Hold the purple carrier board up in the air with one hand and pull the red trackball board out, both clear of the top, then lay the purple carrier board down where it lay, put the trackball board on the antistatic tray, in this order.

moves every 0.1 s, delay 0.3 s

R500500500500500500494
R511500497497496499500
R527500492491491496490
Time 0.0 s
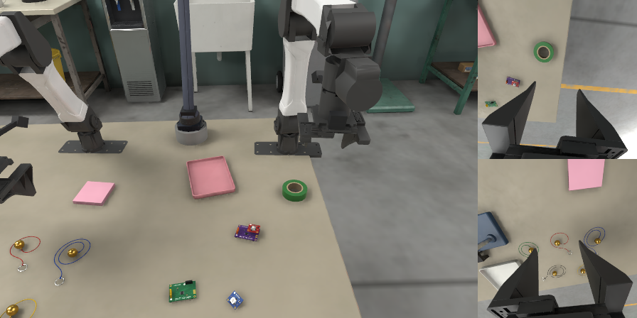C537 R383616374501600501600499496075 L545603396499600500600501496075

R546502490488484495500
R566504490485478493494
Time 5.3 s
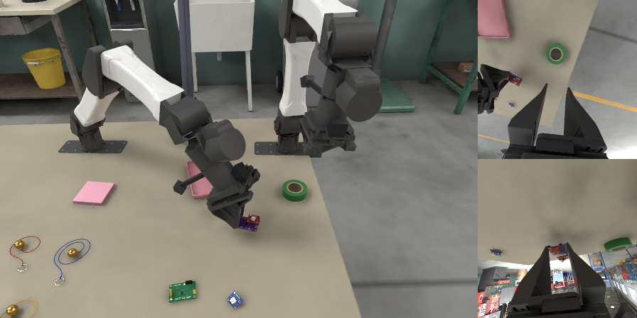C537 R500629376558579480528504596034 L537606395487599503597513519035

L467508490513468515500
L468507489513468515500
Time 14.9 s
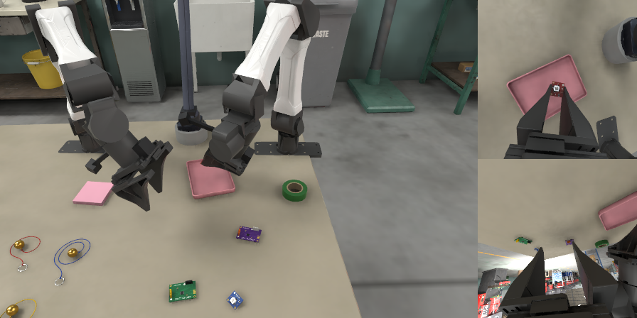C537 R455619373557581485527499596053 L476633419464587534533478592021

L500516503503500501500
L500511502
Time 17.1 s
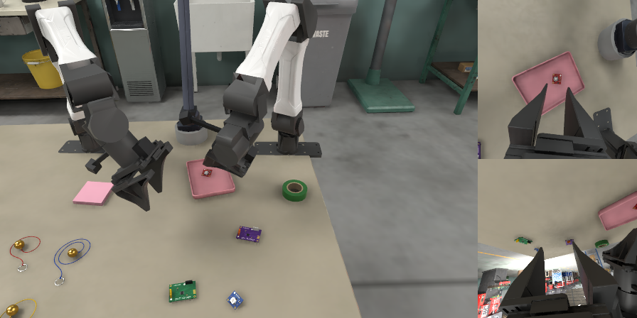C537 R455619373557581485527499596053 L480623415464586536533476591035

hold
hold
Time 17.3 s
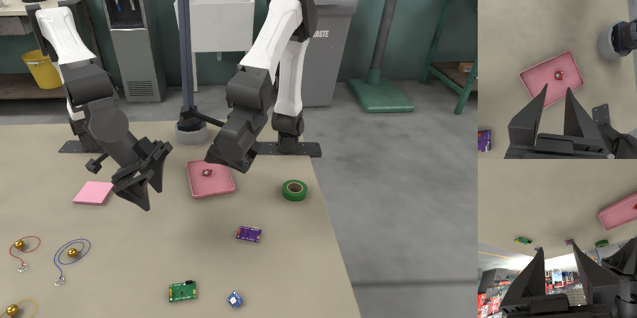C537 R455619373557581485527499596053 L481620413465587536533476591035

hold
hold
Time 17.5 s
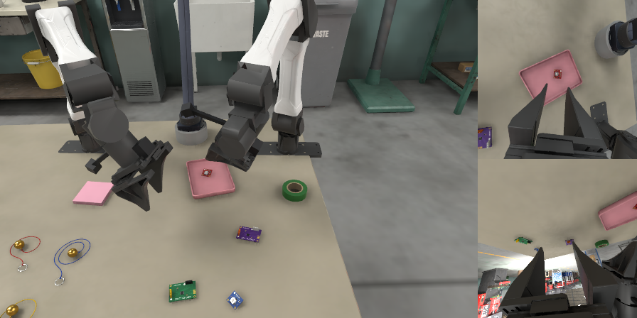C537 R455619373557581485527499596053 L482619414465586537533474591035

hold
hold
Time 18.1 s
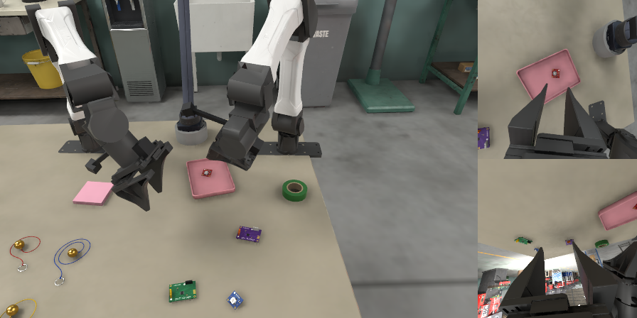C537 R455619373557581485527499596053 L482619414466586537534474591035

hold
hold
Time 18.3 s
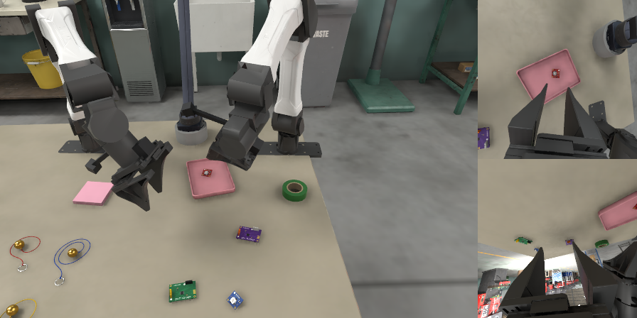C537 R455619373557581485527499596053 L482619414466586537534474591035

hold
hold
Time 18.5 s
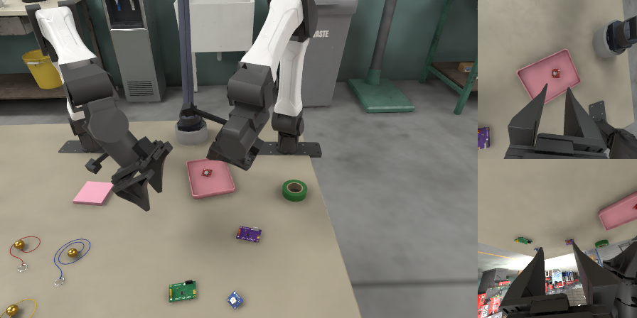C537 R455619373557581485527499596053 L482619414466586537534474591035

done
